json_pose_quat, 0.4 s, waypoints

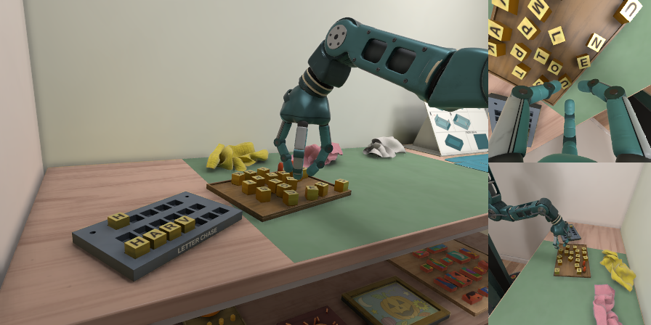R 417 -92 83, 0 1 -100, -100 6 0, 32, tips 0 -25 152, 21 12 152, -21 12 152. Camera 109 419 248, 64 -72 -26, -73 -68 6
{"arm": {"position": [0.417, -0.092, 0.083], "rotation": [0.003, -0.687, 0.726, 0.004], "gripper": 0.032, "thumb": [0.000, -0.025, 0.152], "index": [0.021, 0.012, 0.152], "middle": [-0.021, 0.012, 0.152]}}

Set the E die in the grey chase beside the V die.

{"arm": {"position": [0.410, -0.139, 0.060], "rotation": [0.001, -0.634, 0.774, -0.001], "index": [0.020, 0.012, 0.153]}}
